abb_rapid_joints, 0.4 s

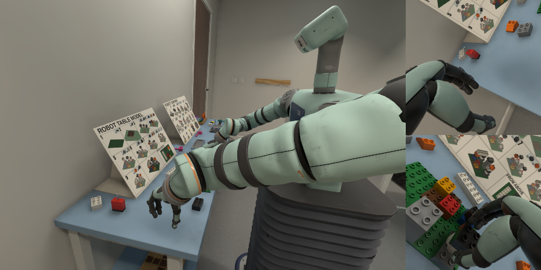R joints 47 42 -55 125 58 -108 106, 429 -86 63, 0 4 -100, 99 11 1, 46, tips 13 10 104, 18 69 106, 4 69 105. L joints 104 102 -122 117 96 -25 15, 444 372 132, 1 -1 -100, -91 42 -1, 46, tips 13 -10 104, 18 -68 105, 4 -69 105. Torso joints 257. Base. Camera 291 714 483, 19 -92 -33, -97 -22 5
T_ROB_R: MoveAbsJ [46.8,41.6,-54.9,125.3,58.0,-108.3,105.6], vmax, fine, tool0;
T_ROB_R: g_MoveTo 46.3;
T_ROB_R: Set_thumb [12.6,9.9,104.3];
T_ROB_R: Set_index [17.7,68.6,105.7];
T_ROB_R: Set_middle [3.5,69.0,105.5];
T_ROB_L: MoveAbsJ [104.2,102.0,-122.1,117.0,95.9,-25.2,15.1], vmax, fine, tool0;
T_ROB_L: g_MoveTo 46.4;
T_ROB_L: Set_thumb [12.7,-9.7,104.4];
T_ROB_L: Set_index [18.1,-68.5,105.3];
T_ROB_L: Set_middle [3.9,-68.8,105.4];
Set_torso [256.6];
Set_base [0.0,0.0,0.0];

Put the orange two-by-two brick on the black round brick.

T_ROB_R: MoveAbsJ [48.1,43.1,-53.0,126.6,61.6,-109.4,105.3], vmax, fine, tool0;
T_ROB_R: g_MoveTo 46.0;
T_ROB_R: Set_thumb [12.6,10.3,104.3];
T_ROB_R: Set_index [17.8,68.8,105.7];
T_ROB_R: Set_middle [3.6,68.7,105.4];
T_ROB_L: MoveAbsJ [104.2,102.0,-122.1,117.0,95.8,-25.2,15.2], vmax, fine, tool0;
T_ROB_L: Set_thumb [12.7,-9.4,104.4];
T_ROB_L: Set_index [18.0,-68.7,105.3];
T_ROB_L: Set_middle [3.9,-69.0,105.4];
